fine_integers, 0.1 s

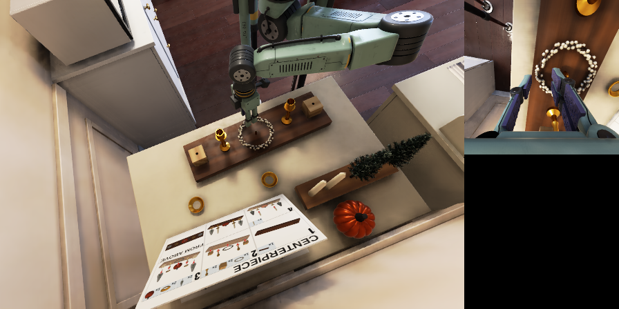R 507 -79 82, 1 0 -100, 76 65 0, 37. Base. Camera 906 7 754, -34 -16 -93, -15 98 -12
50655,-7869,8174,13096,28503,47,3660,0,0,0

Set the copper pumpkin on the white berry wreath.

52519,-6031,12074,13133,28578,-14,4161,2,-24,-1
